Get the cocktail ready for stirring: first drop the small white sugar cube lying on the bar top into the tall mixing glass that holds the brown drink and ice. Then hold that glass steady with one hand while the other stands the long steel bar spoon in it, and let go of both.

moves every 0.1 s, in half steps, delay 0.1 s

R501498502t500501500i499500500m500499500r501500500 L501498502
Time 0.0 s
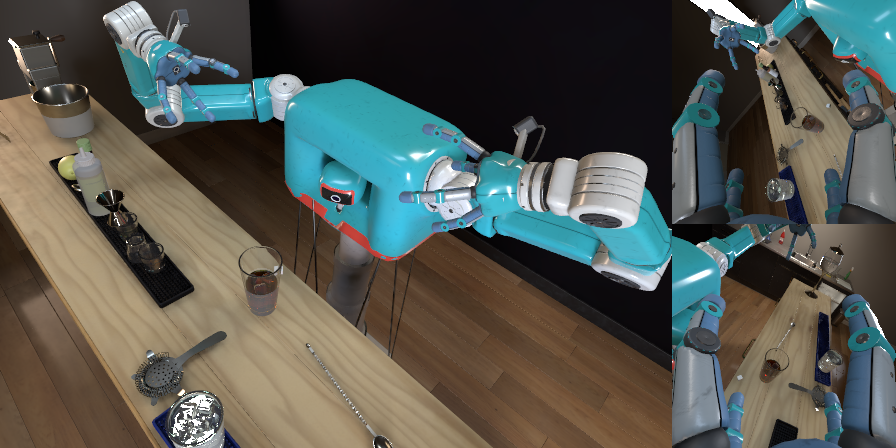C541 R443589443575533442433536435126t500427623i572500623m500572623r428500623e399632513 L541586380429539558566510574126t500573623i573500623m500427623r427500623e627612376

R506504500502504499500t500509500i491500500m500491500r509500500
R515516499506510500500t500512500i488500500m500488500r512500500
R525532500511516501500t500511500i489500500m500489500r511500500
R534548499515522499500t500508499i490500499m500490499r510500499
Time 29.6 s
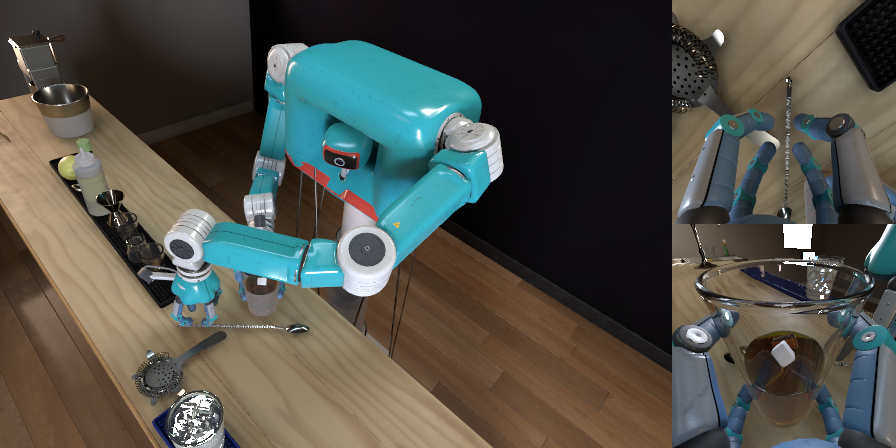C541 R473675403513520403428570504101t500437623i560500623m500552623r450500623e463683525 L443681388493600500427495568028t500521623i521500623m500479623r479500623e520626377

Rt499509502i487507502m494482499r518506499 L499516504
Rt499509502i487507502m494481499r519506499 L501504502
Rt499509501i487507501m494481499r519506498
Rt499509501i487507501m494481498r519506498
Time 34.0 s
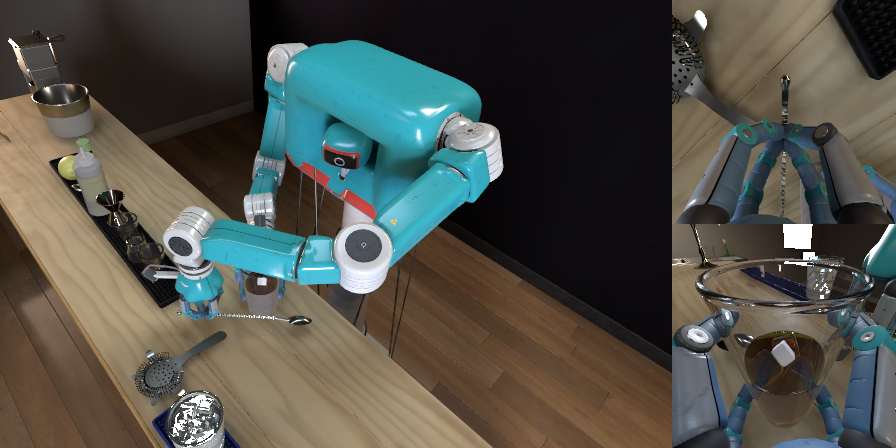C541 R473675403513520403428570504101t500437623i560500623m500552623r450500623e463683525 L446679389500600500428500569002t500508622i508500622m500492622r492500622e519624377

Rt499508502i487507502m494481499r518506499 L501498502t500494496i490500494m500511494r511500494
Rt499508502i487507502m494482499r518506499 Lt500493496i489500493m500512493r512500493
Rt499508502i487507502m494482499r518506499 Lt500492496i487500493m500513492r513500492
Rt499509501i487507502m494482499r518506498 Li487500492m500514491r514500491
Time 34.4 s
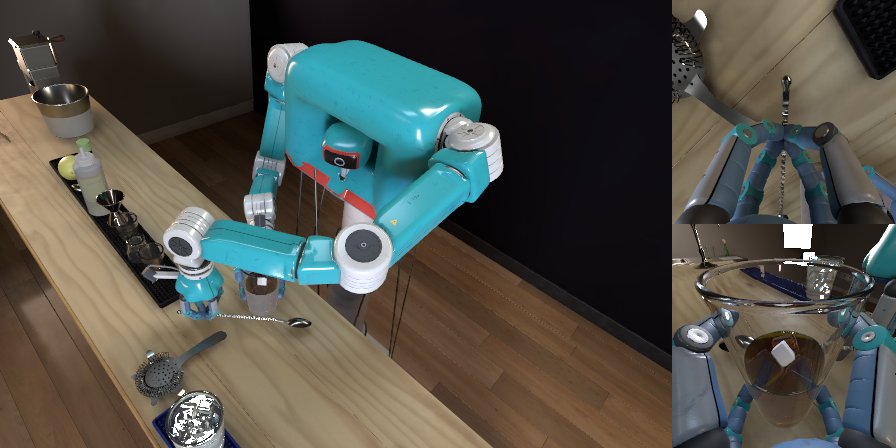C541 R473675403513520403428569504102t500437624i561500623m500552623r450500623e463683525 L446679389500600500428500569002t500507621i508500622m500492622r492500622e519624377

Rt499509501i487507502m494481499r518506498 L501498502
Rt499509501i487507502m494481499r518506498
Rt499508501i487507501m494482499r518506498
Rt499508501i487507501m494482499r518506498 L501496502
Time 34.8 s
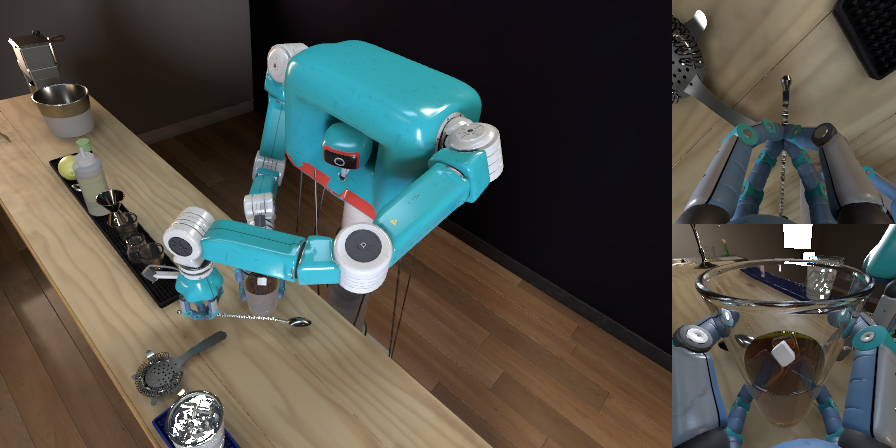C541 R473675403513520403428569504101t500438623i561500623m500552623r450500623e463683525 L446679389500600500428500569001t500507621i507500622m500492622r492500622e519624377

Rt499508502i487507502m494482499r518506499
Rt499508502i487507502m494481499r518506499
Rt499508502i487507502m494481499r518506499
Rt499509502i487507502m494481499r518506499
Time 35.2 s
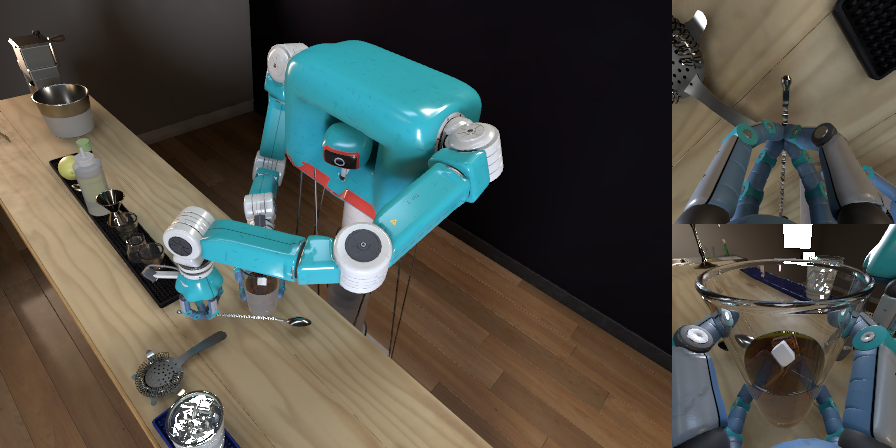C541 R473675403513520403428569504102t500437623i561500623m500552623r450500623e463683525 L446679390500600500428500569001t500507621i507500622m500492622r492500622e519624377

Rt499509501i487507501m494481498r518506498
Rt499509501i487507501m494481498r518506498
Rt499509501i487507501m494481499r519506498
Rt499508501i487507501m494482499r518506498
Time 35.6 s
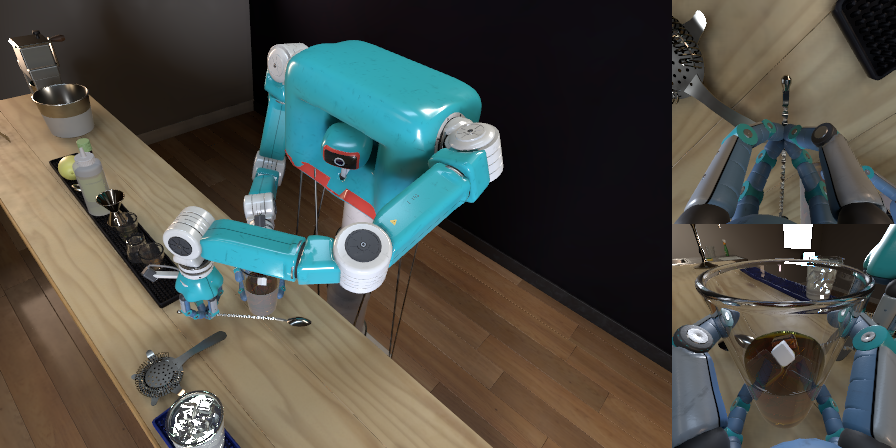C541 R473675403513520403428569504101t500438623i560500623m500552623r450500623e463683525 L446679390500600500428500569001t500507622i507500622m500492622r492500622e519624377

Rt499508502i487507502m494482499r518506499
Rt499508502i487507502m494482499r518506499 L501488497
Rt499508502i487507502m494482499r518506499 L501472491501500504500
Rt499509501i487507502m494482499r518506498 L503452489501502510500
